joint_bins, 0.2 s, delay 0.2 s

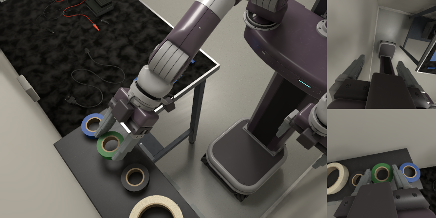R joints -12 45 3 57 -21 27 27, 745 -83 53, 76 -1 -65, -1 -100 1, 61. L joints 0 13 -4 118 0 53 0, 395 189 -11, 0 0 -100, 0 -100 0, 94. Torso joints 921. Camera 790 185 606, -30 -41 -86, -77 64 -3

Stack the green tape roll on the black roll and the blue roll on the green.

128 128 128 128 128 128 128 138 128 128 128 128 128 128 128 255 128
